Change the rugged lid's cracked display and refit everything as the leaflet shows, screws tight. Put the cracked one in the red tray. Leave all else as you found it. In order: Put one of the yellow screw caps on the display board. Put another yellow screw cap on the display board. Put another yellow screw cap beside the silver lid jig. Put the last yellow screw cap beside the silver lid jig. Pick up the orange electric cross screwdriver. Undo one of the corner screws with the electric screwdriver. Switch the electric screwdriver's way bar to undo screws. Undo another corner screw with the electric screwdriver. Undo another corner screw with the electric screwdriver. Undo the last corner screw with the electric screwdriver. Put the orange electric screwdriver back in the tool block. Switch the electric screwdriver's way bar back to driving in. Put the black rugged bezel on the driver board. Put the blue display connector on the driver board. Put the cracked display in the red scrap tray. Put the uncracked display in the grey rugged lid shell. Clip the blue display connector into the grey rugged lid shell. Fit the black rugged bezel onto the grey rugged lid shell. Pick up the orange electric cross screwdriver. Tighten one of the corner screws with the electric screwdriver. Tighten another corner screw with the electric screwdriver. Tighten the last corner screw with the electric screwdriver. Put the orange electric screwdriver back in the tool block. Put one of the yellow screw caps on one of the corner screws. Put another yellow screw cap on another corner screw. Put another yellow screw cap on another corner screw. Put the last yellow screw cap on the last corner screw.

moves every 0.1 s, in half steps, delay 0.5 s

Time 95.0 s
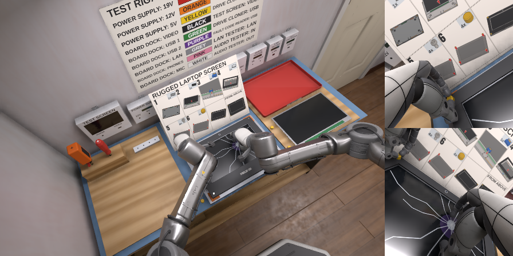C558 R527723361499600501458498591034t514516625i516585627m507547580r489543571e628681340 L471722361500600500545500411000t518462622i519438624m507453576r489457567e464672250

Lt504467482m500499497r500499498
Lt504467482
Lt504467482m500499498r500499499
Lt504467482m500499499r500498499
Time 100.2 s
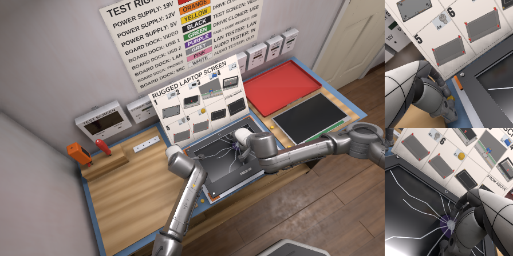C558 R527723361499600501458498591034t514516625i516586627m507547580r489543571e628681340 L461729351500600500545500411001t518462622i519437624m507451568r488453560e459674240

R503458499t500501500 L504496497t499504500i499496500
R501450498500500504500 L504482497t499507500i499493500m500501504r500501503
R502448496499500511500 L503462499t499509500i499490500m500501506r501503507
R503446495499500515500 L503432499t499510500i499490500m500501506r501503507
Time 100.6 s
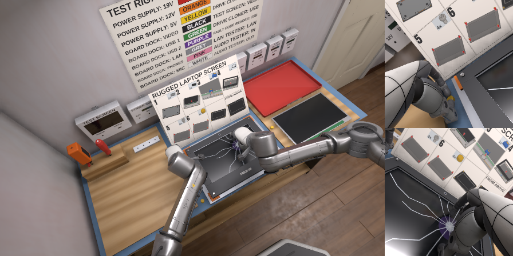C558 R527721361499600501458498591046t512508633i516594634m507547580r489543571e628679340 L461729352500600500545500411003t517463622i519437623m507451567r488453560e459674240

R503448495498500517500 L501410498500498500500t499510500i499490500m500500506r501502506e485452508
R500456496497500519500 L485404495505492498500t498510502i499490502m499500506r500501504
R498464495498500521500 L470414489513486496500t498510505i499490505m499501505r500500503
R498470495498502521500 L457438483519480494500t498510507i500490508m500501503
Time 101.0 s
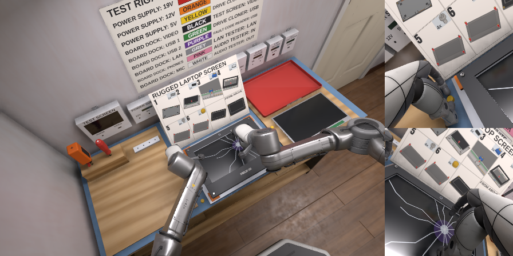C558 R527712361497600502458497591046t512508633i516594634m507547580r489543571e629676342 L461727351500600500545500411011t517468622i518431623m507452569r488454562e458673240

R497472492498500521500e521508499 L447464480521476493500t498507505i500493506
R499476493498500521500 L443480480524474492500t499504503m500500501
R500476496497500523500 L445486481524474492500
R500478496497500523500 L446486479524474492500t500500501
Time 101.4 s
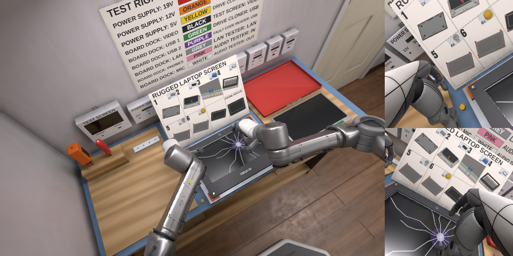C558 R526702360484599501459493591046t512508633i516594634m507547580r489543571e633676343 L459710351501600504548503413030t514481624i517417625m507452578r489457570e454664238

R501480494497500523500 L446486479526474493500t500501500
R499478493497502523500 L447486480526474493500e500522469
R499480493498500521500 L447488480526472493500
R498480495498500521500 L445488481524472492500
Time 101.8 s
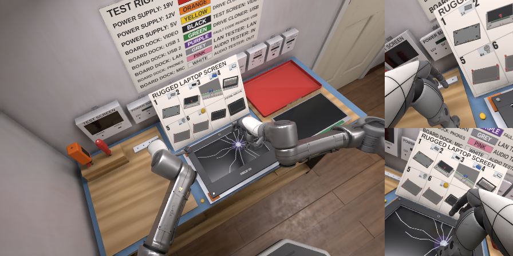C558 R525697359468595500461488591046t512508633i516594634m507547580r489543571e637679342 L447702348505598520563513424042t512489630i516408632m507453580r489456571e452667228

R498480495498500521500 L446488482524474492500
R498480495497500523500 L446486482526474493500
R499480493499500524500 L447488480526474493500
R499480493499500524500 L447488480526472493500e513532491
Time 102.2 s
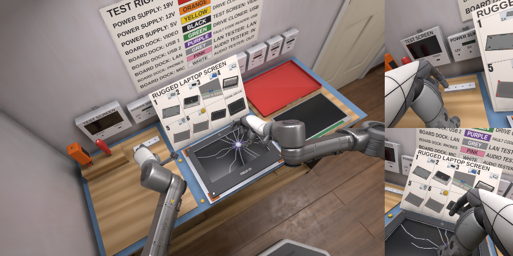C558 R524692358453588498464483592046t512508633i516594634m507547580r489543571e641683340 L435699345505592539577521440043t512490631i516408632m506453580r489456571e451671220

R498478495497502523500 L449488481524472492500
R498480495498500521500 L449488481523474494500
R498480495498500521500e506524483 L448488483525474495500
R499482493497500523500e505526480 L448488483526472493500
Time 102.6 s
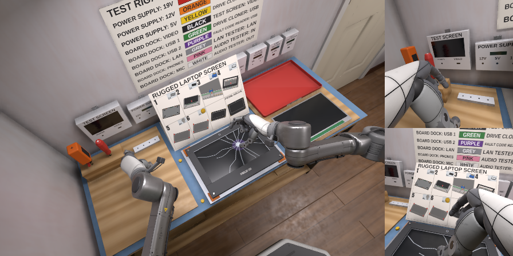C558 R522687357440580496467479592046t512508633i516594634m507547580r489543571e644689337 L423696341501583555589525461043t512490631i516408632m506453580r489456571e453678215

R499480493497500523500e503530477 L448488483524472492500
R498480495497500523500e499532475 L450488484524472492500
R498480495497502523500e497532474 L450488484525472495500
R498482495498502521500 L450488484525474495500
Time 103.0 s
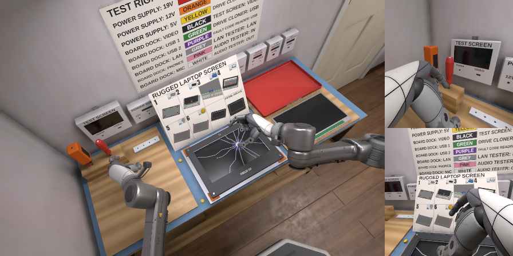C558 R521683356429571496470476592046t512508633i516594634m507547580r489543571e645693334 L413694338495574567595524480043t512490631i516408632m506453580r489456571e455682214

R498482495500500522500 L450486484526474493500
R498482495500500522500 L450486484526472493500e518514531
R498482495498500521500 L450486484524472492500
R498484495497500519500 L450486484523472494500
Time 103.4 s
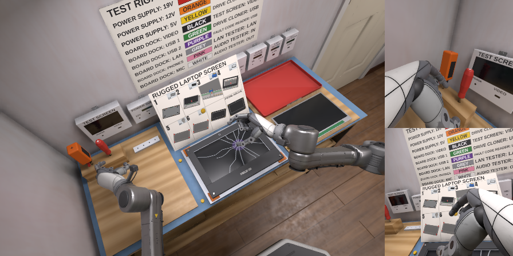C558 R520678355418556494475473593046t512508633i516594634m507547580r489543571e645700328 L399691335483560578598519506043t512490631i516408632m506453580r489456571e460690216

R498488495499500515500 L455486486523474494500
R500490496498502513500 L467490490518480496500
R502492496499500511500 L479492494511488496500
L491492496505494498500
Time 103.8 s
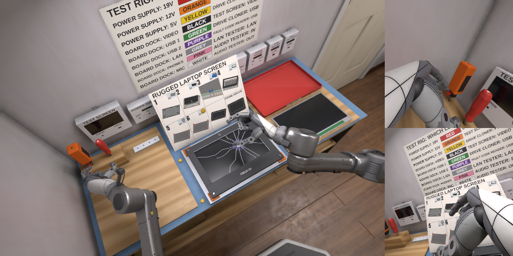C558 R518675354411545494479470593046t512508633i516594634m507547580r489543571e645705324 L389688332472548583596512525043t512490631i516408632m506453580r489456571e463692220

R503496499
hold
L503498499
hold
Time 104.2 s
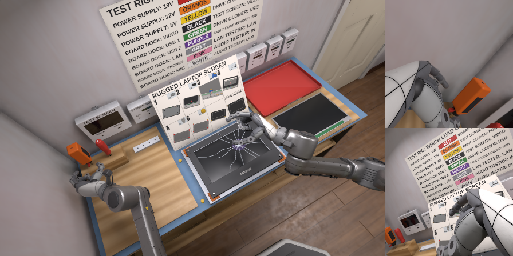C558 R517671353406534494483470594046t512508633i516594634m507547580r489543571e642711318 L377686329459536584590501543043t512490631i516408632m506453580r489456571e466693227

hold
L503494499
L504492497
hold
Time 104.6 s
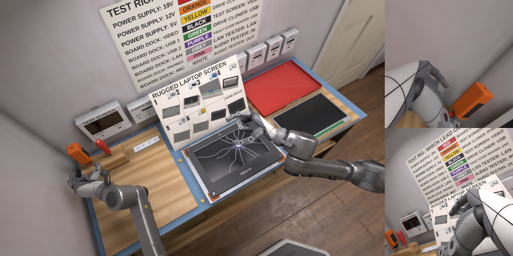C558 R517671353405532494483469594046t512508633i516594634m507547580r489543571e642711317 L377685329458535584589500545043t512490631i516408632m506453580r489456571e466693228

hold
hold
Lt500500501i500499501m500500501
Lt499504502i502494503m500499512r500501506
Lt498511503i504489503m499489533r499500526
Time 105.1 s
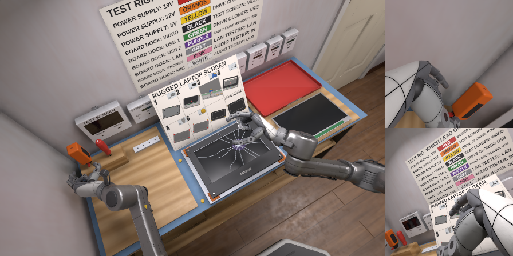C558 R517671353405532494483469594046t512508633i516594634m507547580r489543571e642711317 L377685329458535584589500545043t512490631i516408632m506453580r489456571e466693228

Lt497516502i506485502m499460549r498471553
Lt498515500i506487500m500445540r498441552
Lm501454517r500442529
Lm501472502r501461506
Lm501487500r501481498
Lm500493500
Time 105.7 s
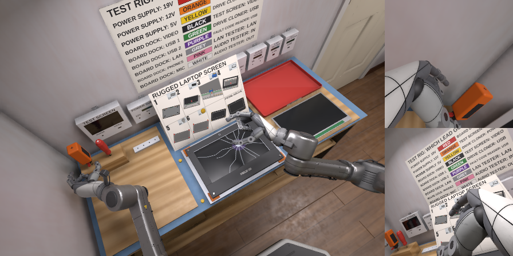C558 R517671353405532494483469594046t512508633i516594634m507547580r489543571e642711317 L377685329458535584589500545068t510502634i520395636m505440617r488454603e466693228

Lm500498500
L500496504502498501500t501494501i501503501m500505500r500503500
L496496512t501491501i501507501m500509500r500507500
L493496519499498502500t502489500i500509500m500511500r500510500
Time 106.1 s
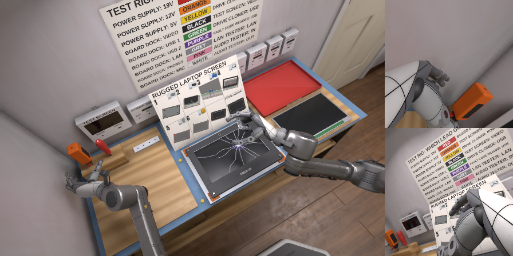C558 R517671353405532494483469594046t512508633i516594634m507547580r489543571e642711317 L377685329458535584589500545104t509510633i524388635m506391635r488393633e466693228

L491494522499496502500t502489500i500510499m500510500r500511500
L488494523500496500500t502490500i500509499m500510500r500511500
L490494524t501495500i500509500m500511500r500510500
L491496522t501495500m500505500r500505500
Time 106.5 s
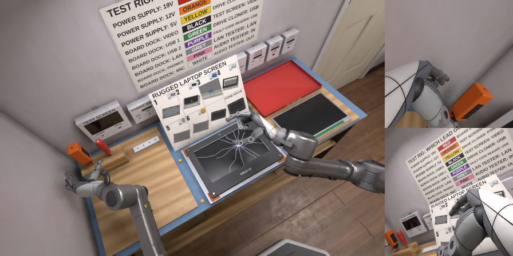C558 R517671353405532494483469594046t512508633i516594634m507547580r489543571e642711317 L376685330457534584589500545096t510504634i525392636m506393635r488391631e466693229

L491496522t501496500i500506500m500504500r500505500
L488496523t501487500i500507500m500503500r500503500
L488496523t500499500i500501500m500501500r500501500
L491496522t500501500i500499500r500501500
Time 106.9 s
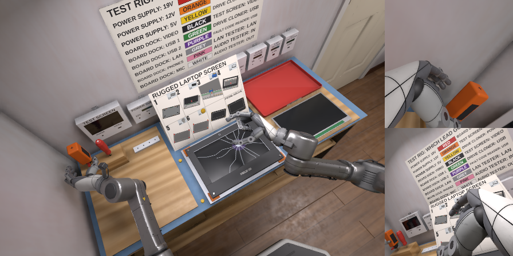C558 R517671353405532494483469594046t512508633i516594634m507547580r489543571e642711317 L373685335456534583588500547070t512492634i525405635m506406635r488405631e467690236

L493496519
L495496513
Lt500501500
hold
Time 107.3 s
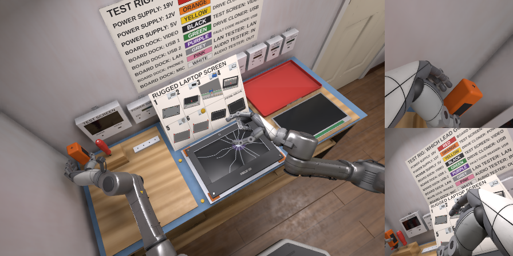C558 R517671353405532494483469594046t512508633i516594634m507547580r489543571e642711317 L370685341456534583588500547056t513484634i525412635m506411635r489409631e467685243

hold
hold
Lt500498500i500502500m500502500r500502500
Lt501495500i500505500m500505500r500505500
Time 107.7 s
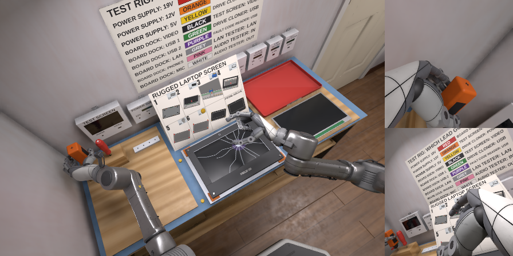C558 R517671353405532494483469594046t512508633i516594634m507547580r489543571e642711317 L368685344456534583588500547061t512487634i525410635m506410635r489410631e468682247

Li500505500m500505500r500505500
Lt501496500i500505500m500505500r500505500
Lt501496500i500505500m500505500r500505500
Li500505500m500505500r500505500
Lt501496500i500505500m500505500r500505500
Lt501496500i500505500m500505500r500505500
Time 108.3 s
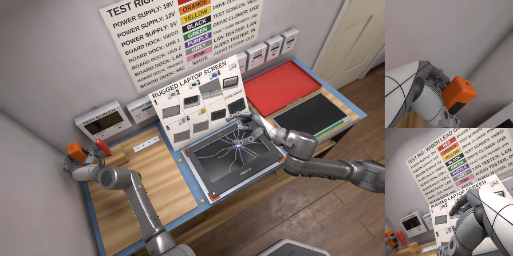C558 R517671353405532494483469594046t512508633i516594634m507547580r489543571e642711317 L368685344456534583588500547055t513485634i525413635m506413635r489414631e468682248

Li500505500m500505500r500505500
Lt500501500i500505500m500501500r500501500
Lt500493499m500502499r500501500
Lt502474494i499511497m500506498r500503499
